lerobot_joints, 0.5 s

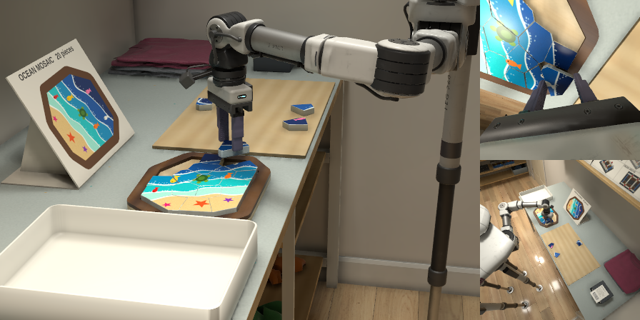R joints -61 96 85 113 83 93 -69, 689 31 66, 0 0 -100, 27 -96 0, 53. Torso joints 550. Base. Camera 939 1526 626, -16 -91 -37, -98 18 -2
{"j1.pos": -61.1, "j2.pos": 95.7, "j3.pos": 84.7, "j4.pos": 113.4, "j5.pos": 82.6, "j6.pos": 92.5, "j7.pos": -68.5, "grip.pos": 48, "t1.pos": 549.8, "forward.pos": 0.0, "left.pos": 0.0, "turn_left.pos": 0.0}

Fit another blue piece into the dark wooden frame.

{"j1.pos": -61.8, "j2.pos": 95.5, "j3.pos": 85.4, "j4.pos": 113.9, "j5.pos": 83.0, "j6.pos": 92.0, "j7.pos": -70.9, "grip.pos": 43, "t1.pos": 549.8, "forward.pos": 0.0, "left.pos": 0.1, "turn_left.pos": 0.0}
